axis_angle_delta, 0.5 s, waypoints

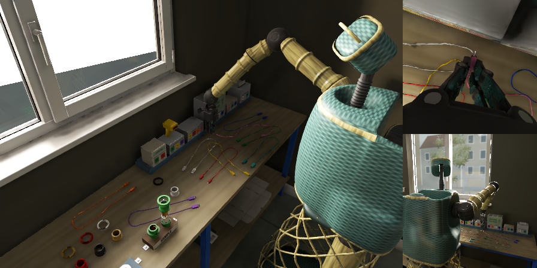R 812 -128 88, -1 -1 -100, 4 -100 0, 11. Camera -110 1063 1162, 52 -62 -59, -76 -64 1

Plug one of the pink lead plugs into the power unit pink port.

position: 1.5 0.4 -0.1; gripper: 0.0
